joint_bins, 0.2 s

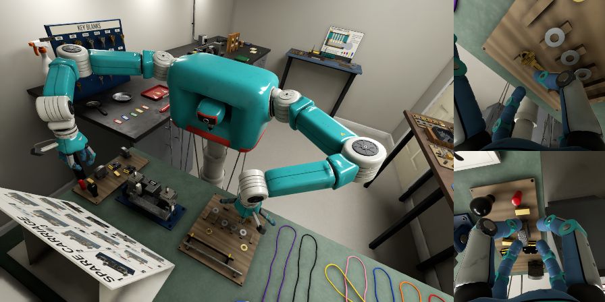R joints 78 64 -76 96 -86 83 12, 488 -294 105, 0 1 -100, -81 -58 0, 30, tips 0 -22 123, 22 0 123, 0 22 123, -22 0 123. L joints 75 69 -83 114 -77 83 59, 350 284 61, -30 -1 -95, 95 3 -30, 19, tips 0 16 123, 96 0 108, 0 -16 123, -90 0 114. Torso joints 501. Base. Camera 777 319 661, -73 -24 -64, -41 90 14

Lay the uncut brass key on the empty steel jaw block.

128 129 128 130 128 128 129 61 128 128 128 128 128 128 128 128 128 128 128 128 122 119 124 116 129 130 119 38 128 128 128 128 128 128 128 128 128 128 128 128 128 128 128 128
